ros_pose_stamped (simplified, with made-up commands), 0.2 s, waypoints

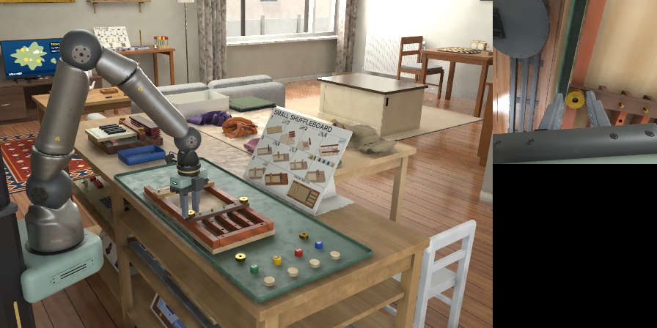R 348 -218 81, 0 0 -100, 100 1 0, 33. Base. Camera -558 -1156 693, 73 59 -34, 63 -78 0
pose: {position: {x: 0.3476, y: -0.2181, z: 0.0805}, orientation: {x: -0.703, y: -0.711, z: -0.001, w: 0.000}}
gripper: {position: 0.0330}
base: {forward: 0.0000, left: 0.0000, turn_left: 0.000}

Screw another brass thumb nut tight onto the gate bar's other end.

pose: {position: {x: 0.3478, y: -0.2178, z: 0.0796}, orientation: {x: -0.533, y: -0.846, z: 0.002, w: -0.003}}
